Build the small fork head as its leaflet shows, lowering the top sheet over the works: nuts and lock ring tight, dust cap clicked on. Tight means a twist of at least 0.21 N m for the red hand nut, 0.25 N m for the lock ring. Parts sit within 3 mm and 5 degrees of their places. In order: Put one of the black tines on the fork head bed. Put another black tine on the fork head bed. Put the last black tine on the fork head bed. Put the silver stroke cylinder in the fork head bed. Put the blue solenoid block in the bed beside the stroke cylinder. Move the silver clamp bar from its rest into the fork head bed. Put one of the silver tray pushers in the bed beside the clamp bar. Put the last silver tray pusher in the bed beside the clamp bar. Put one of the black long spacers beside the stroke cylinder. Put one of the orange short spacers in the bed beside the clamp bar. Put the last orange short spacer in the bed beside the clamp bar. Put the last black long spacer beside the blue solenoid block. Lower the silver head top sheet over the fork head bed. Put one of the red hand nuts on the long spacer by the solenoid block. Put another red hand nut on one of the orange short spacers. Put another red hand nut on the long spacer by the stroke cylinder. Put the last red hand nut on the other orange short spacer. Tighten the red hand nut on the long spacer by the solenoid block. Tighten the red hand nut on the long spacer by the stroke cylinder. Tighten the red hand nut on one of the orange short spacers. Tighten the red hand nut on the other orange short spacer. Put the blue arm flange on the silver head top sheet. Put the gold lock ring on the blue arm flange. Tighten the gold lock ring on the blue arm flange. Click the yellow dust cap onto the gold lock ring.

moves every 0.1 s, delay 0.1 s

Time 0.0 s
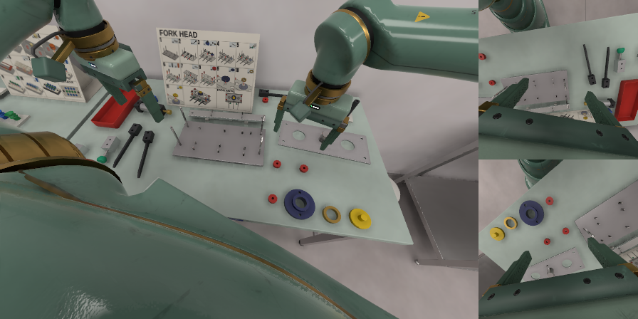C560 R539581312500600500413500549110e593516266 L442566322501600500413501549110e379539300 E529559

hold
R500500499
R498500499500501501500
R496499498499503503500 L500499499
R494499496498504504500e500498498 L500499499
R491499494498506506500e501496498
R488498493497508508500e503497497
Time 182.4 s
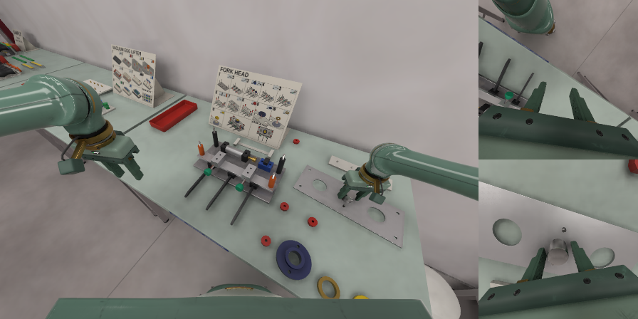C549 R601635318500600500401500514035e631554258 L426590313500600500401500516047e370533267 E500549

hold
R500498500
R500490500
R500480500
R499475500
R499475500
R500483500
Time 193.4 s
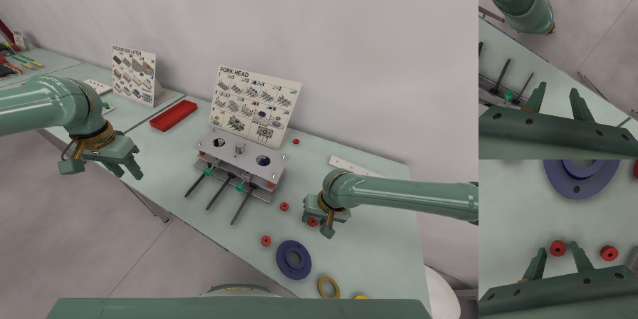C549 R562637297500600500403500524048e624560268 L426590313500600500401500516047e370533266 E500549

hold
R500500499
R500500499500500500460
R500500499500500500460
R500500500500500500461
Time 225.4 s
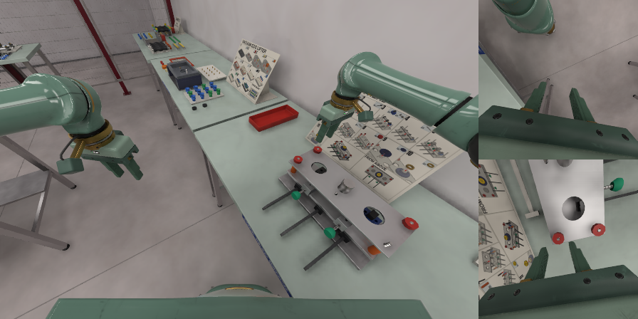C549 R576595355500600499413500451042e607543291 L426590313500600500401500516047e370533266 E500549

hold
B500501499
R500500500 B501502493
B502504485
B503506477
B503508469
B504510461
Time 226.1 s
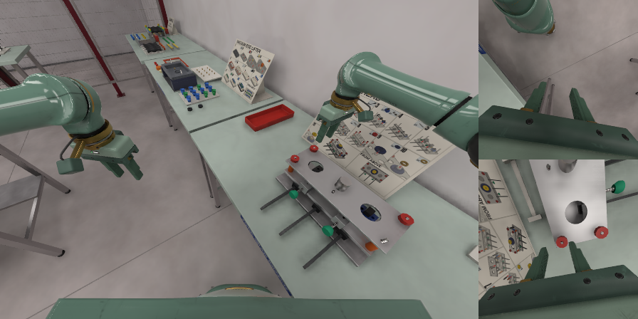C549 R576595355501600499413500451042e607543289 L426590313500600500401500516047e371533268 E500549

B505512455
B507513447
B507515441
B508516436
B509518430
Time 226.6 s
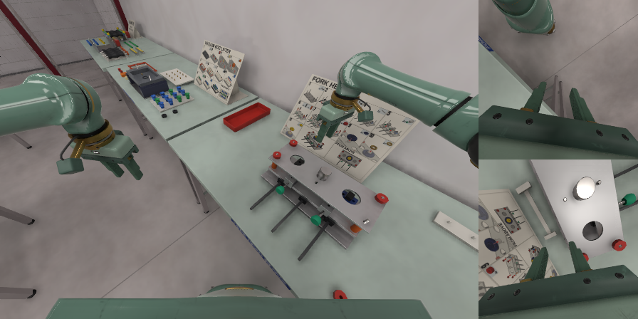C549 R576595355500600499413500451042e608543288 L426590313500600500401500516047e371533270 E500549

B509519426
B509520422
B510520419
B511521417
B511521416
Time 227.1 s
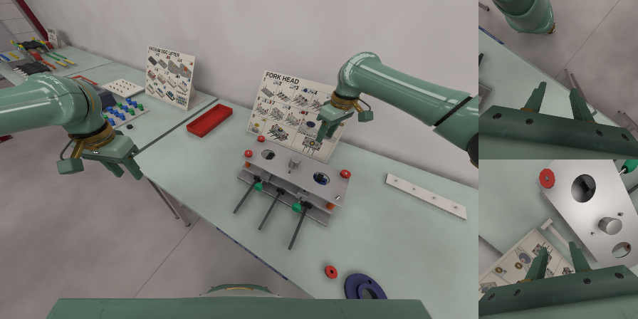C549 R576595355500600499413500451042e608543288 L426590313500600500401500516047e371533271 E500549

B511522415
B511522415
B510521416
B510520418
B510520420
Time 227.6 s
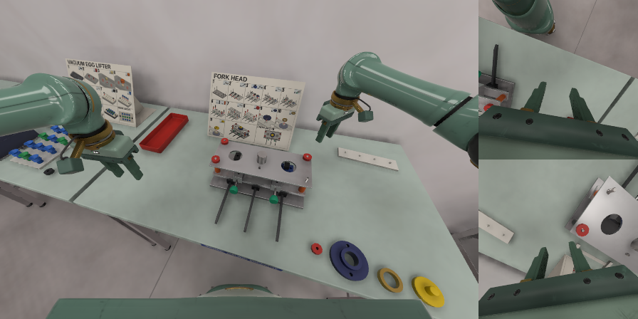C549 R576595355500600499413500451042e608543288 L426590313500600500401500516047e371533271 E500549

B510520422
B509519428
B508517432
B508516437
B507514444
